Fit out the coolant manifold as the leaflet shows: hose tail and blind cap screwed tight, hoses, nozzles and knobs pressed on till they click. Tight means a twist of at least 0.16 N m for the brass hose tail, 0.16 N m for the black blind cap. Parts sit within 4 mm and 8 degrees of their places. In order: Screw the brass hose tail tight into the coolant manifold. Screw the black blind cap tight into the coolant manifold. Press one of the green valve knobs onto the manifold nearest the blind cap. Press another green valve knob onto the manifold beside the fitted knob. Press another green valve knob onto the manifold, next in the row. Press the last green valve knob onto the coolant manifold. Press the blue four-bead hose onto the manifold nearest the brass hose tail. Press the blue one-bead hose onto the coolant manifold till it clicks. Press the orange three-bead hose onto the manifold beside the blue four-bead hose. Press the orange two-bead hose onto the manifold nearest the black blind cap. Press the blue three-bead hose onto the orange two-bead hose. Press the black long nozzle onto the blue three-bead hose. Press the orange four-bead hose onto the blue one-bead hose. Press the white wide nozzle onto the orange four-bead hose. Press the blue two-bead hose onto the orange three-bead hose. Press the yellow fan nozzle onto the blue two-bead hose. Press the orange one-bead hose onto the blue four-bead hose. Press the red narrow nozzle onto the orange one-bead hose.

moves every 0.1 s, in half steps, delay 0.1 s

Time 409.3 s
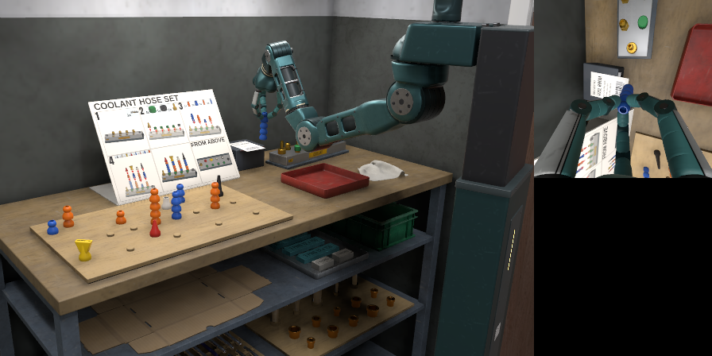C518 R500591692493596526524527407013t500487652i513507652m485509652e535592629

R561500598503518500500t500524485i466484473m535482473
R559506594503516500500i466484472m535482472
R554516585503514500500i466484472m535482472
R541526564501508501500i466484472m535482472
R528532543i466484472m535482472
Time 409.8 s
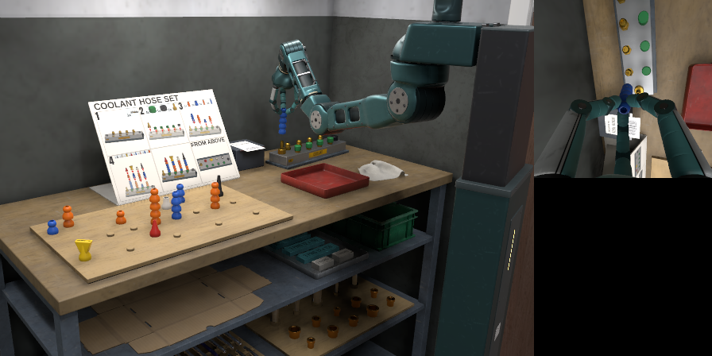C518 R516593717497596527510527404013t500488651i513507652m485509652e545583640

R513522521i466484472m535482472
Rt499518490i471488479m530485479
R499500499t499515492i473490482m527487482
Ri473490482m527487482
Ri473490482m527487482
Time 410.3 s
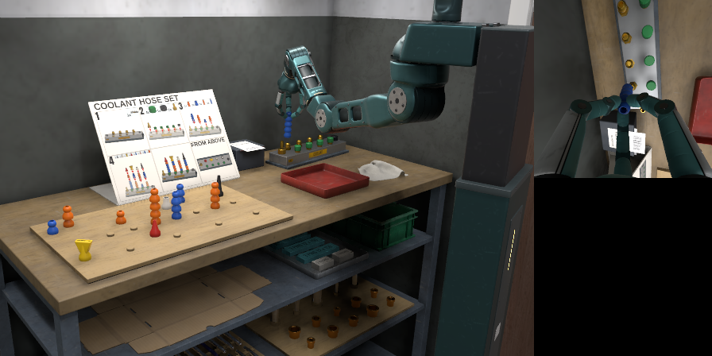C518 R520597723497596528509528404013t500488651i513507652m485509652e548583641

Ri473490482m527487482
Ri473490482m527487482
Ri473490482m527487482
R500500500499500499500i473490482m527487482
R500508503492500500500i473490482m527487482
R500516508484500499500i473490482m527487482
R500520511482500499500i473490482m527487482
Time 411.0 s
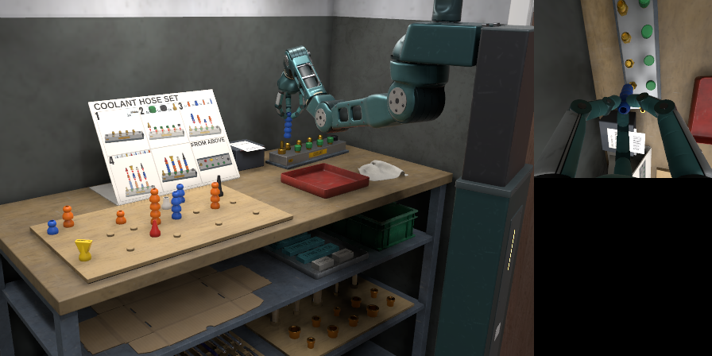C518 R520598723497597526509526404013t500487652i513507652m485509652e548582642

R500518508484500499500t499517491i471489480m529486480
R501518501490500499500t499519489i469487477m532485477
R500518500t499518490i470488478m531485478
R499520499t499515492i473490481m528487481
R500520500t499515492i473490481m528487481
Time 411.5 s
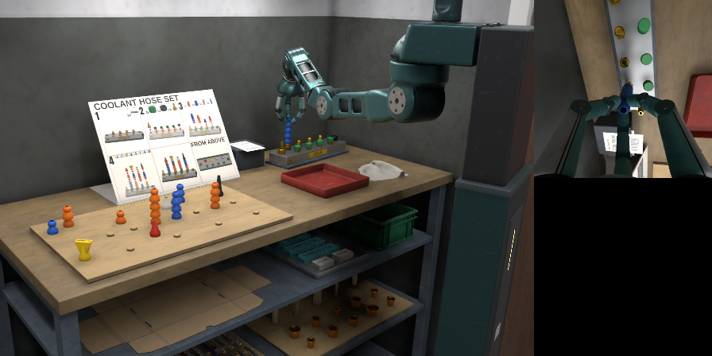C518 R520603724499599514509514401013t500488652i513507652m485509652e549575644

R500514500t499515492i473490481m528487481
Rt499516491i471489480m529486479
Rt499519489i469488477m532484476
Rt499521488i466486474m535483473
Rt500517491i472487481m529486480
Rt500506497i490496495m511495495
Rt500499500i501500500m499500500
Rt500498500i501501500m499501500
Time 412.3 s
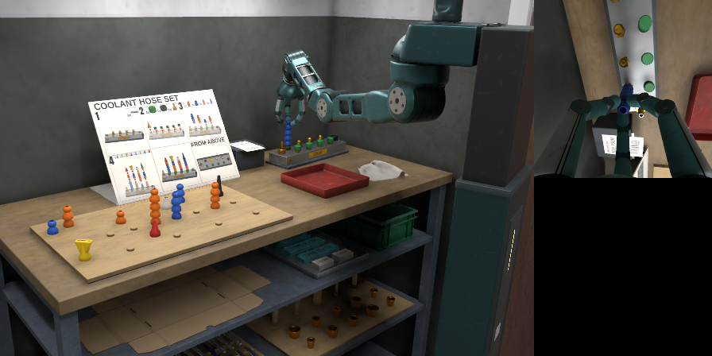C518 R520605724498599515509515402013t500487652i513507652m485509652e549576644

Rt500498500i502501500m498501500
Rt500498500i502501500m498501500
Rt500493500i505503500m495503500
Rt500489500i510506500m490506500
Rt500490500i508505500m489507500
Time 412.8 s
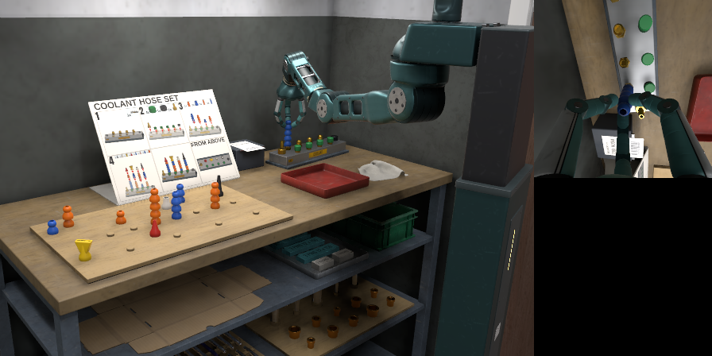C518 R520606724499599515509515401024t500481652i517510652m481511652e549576644

Rt500493501i505503501m493504501
Rm500500501
hold
Rm503498500
hold
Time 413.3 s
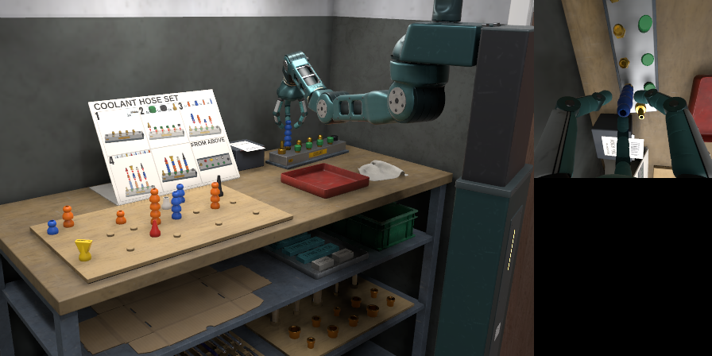C518 R520606724499599515509515401040t500472653i524514653m475515653e549577644

hold
R500472497
R498450487499500501500
R495450453494496500500
R493474418489492497500
R490490398486488497500
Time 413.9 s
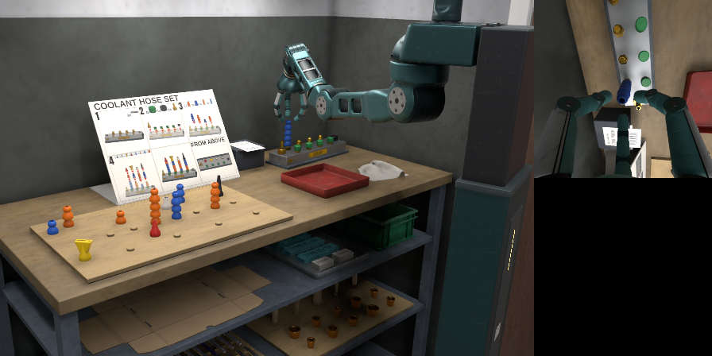C518 R520598721498599513510513401039t500472653i524514653m475514653e548575644

R490500393483488497500
R490512395483490497500
R493522404486492497500
R496532427
R496534452
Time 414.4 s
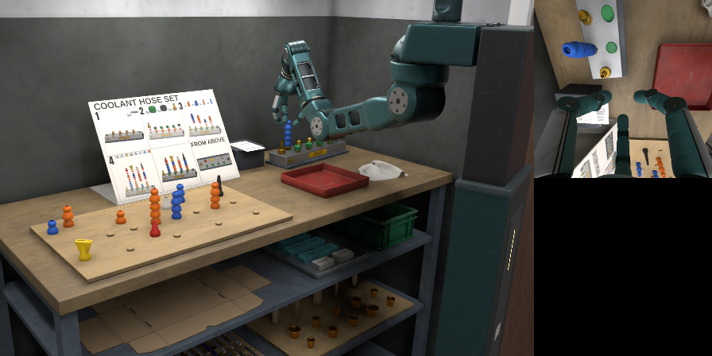C518 R517599694499600502519502402039t500472653i524514653m475514653e545589637

R498524476
hold
R500502500497498500500
R500500500
hold
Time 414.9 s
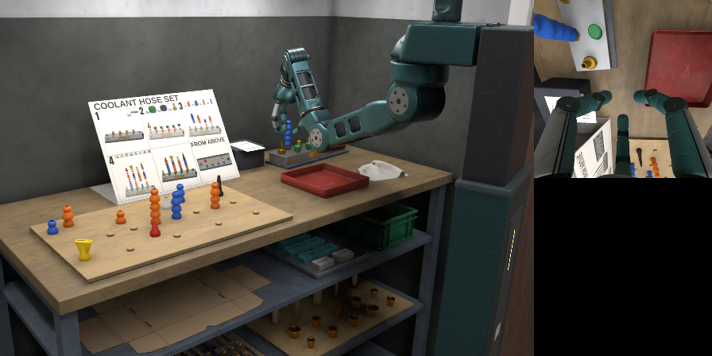C518 R517604688499600500520500402039t500472653i524514653m475514653e544595633

hold
hold
B496500502
B486500508
B471500516
B456499524
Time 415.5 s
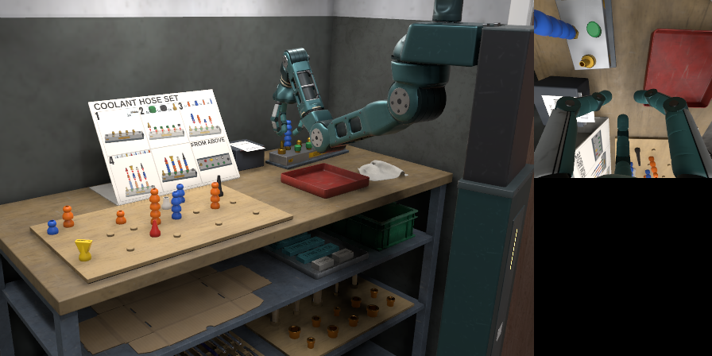C518 R517604686500600499521499402039t500472653i524514653m475514653e546595632

R507492493 B445499531
R504494493 B440498534
B440498534
B445498531
B454499525
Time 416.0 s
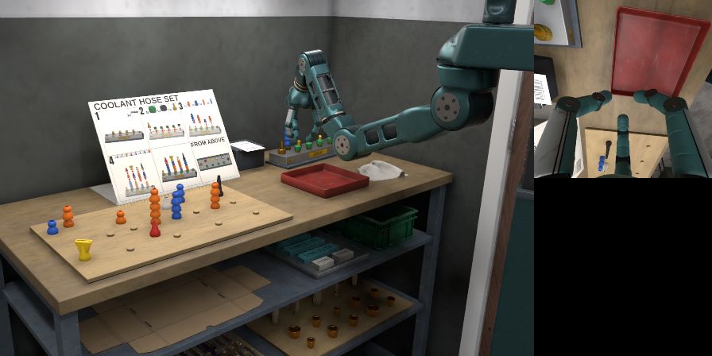C518 R527603661499600500532500405039t500472653i524514653m475514653e560595611

B466499518
R498502504 B481500510
R496504505 B494500507
B501500513
B501500528
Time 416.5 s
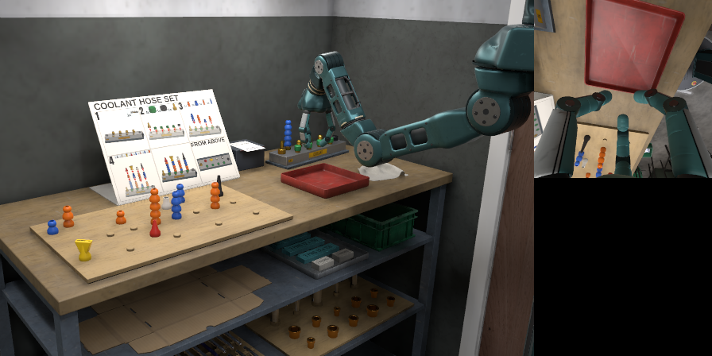C518 R534603648499600500537500407039t500472653i524514653m475514653e570595600

R498500497 B501500543
B500500556
B500500565
R497500499 B500500572
R497502499 B500500577
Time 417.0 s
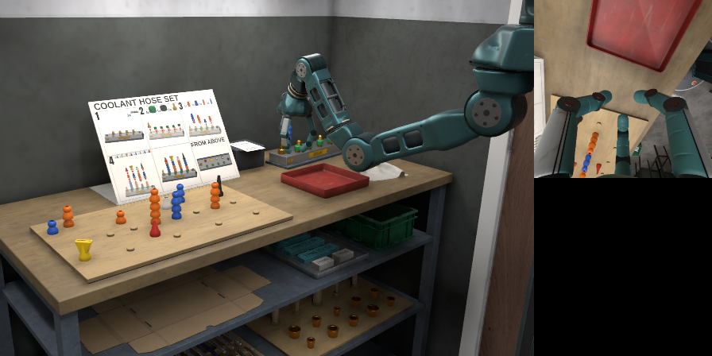C518 R517603630499600499551500414039t500472653i524514653m475514653e561595588

B500500580
B500500579
B500500575
B500500569
B500500562
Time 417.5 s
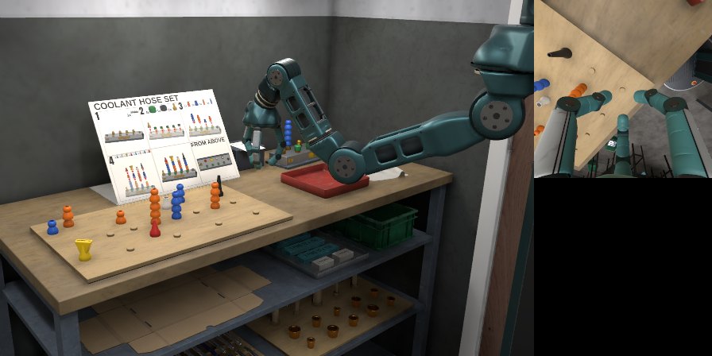C518 R495603592500600499573500432039t500472653i524514653m475514653e549595564

B500500552
R500500502 B500500539
B500500525
B501500512
R500500504 B505500503
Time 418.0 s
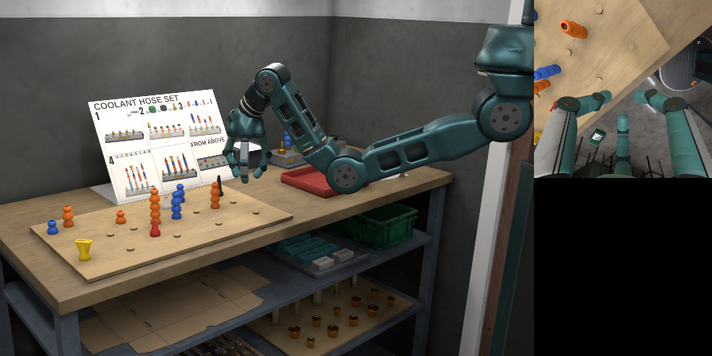C518 R488604567500600499584500445039t500472653i524514653m475514653e545595548

R500500504 B515500499
B526500499
B538500500
B548500501
B556500501
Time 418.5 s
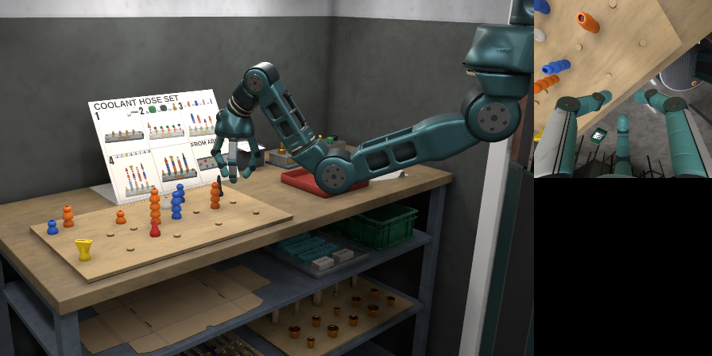C518 R479603565499600499584500445039t500472653i524514653m475514653e536595547

B562500500
B567500500
B569500500
B570500501
B568500500
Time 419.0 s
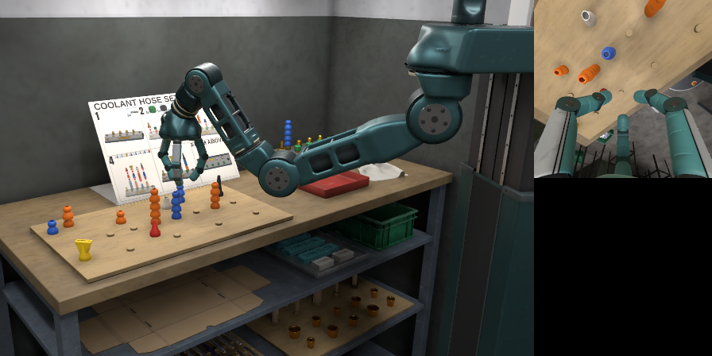C518 R446603560500600499584500446039t500472653i524514653m475514653e504595541

B564500500
B558500500
B551500500
B541500500
B530500500
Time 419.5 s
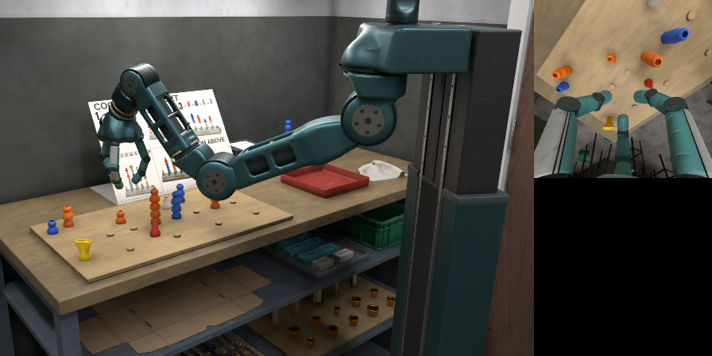C518 R414604554500600499584500446039t500472653i524514653m475514653e473595535

B519500500
hold
hold
hold
hold
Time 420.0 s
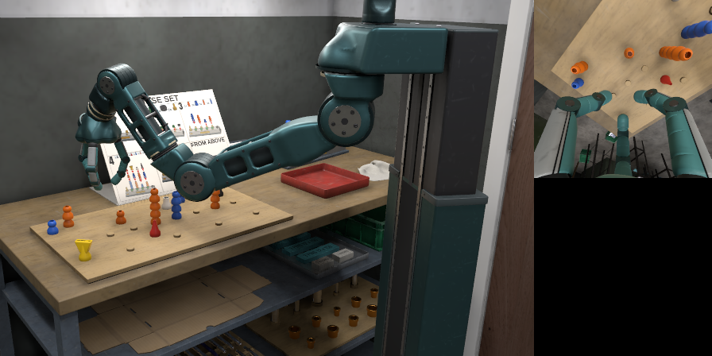C518 R406604552500600499584500446039t500472653i524514653m475514653e464595534

hold
R494502498t500501500i499499500
R478508498504504504500t500503499i497498499m503498499
R458516497508508510500t500507498i492495497m508495497
R436526493512512514500t500502499i498499499m502499499
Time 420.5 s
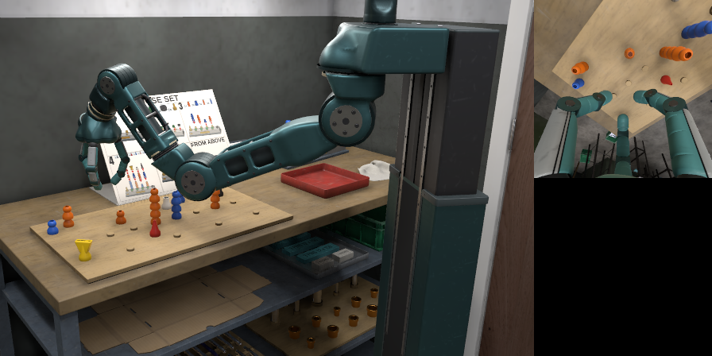C518 R404604552499600500583501445037t500473653i523513653m476514653e464595533

R420532489514514518500t500505499i494497498m505497498
R412534489516516520500t500498501i503502502m498501502
R414534491516516520500t500498501
R428538493514514518500
R446544493512510516500
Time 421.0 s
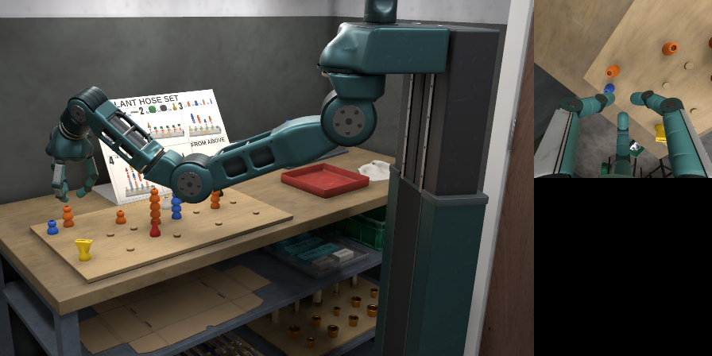C518 R384612551486598513574519436030t500476652i520511652m479512652e462593526

R468546496508506510500
R484542498
R496526500
hold
hold
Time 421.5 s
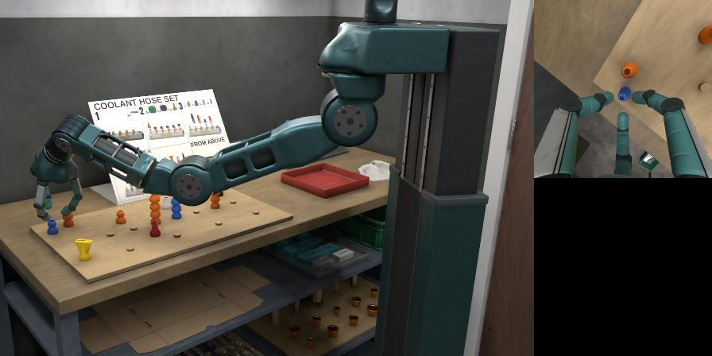C518 R376622550481596519570527434033t500475652i521512653m479512653e462594523

hold
hold
hold
R492518502
R486534504
R488538504498500500500
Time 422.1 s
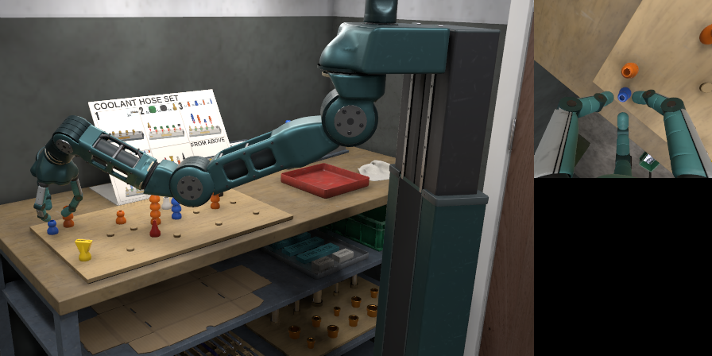C518 R376623550480596519570528434033t500475652i521512653m479512653e462594523

R494530502
R500518500
hold
hold
R500500500
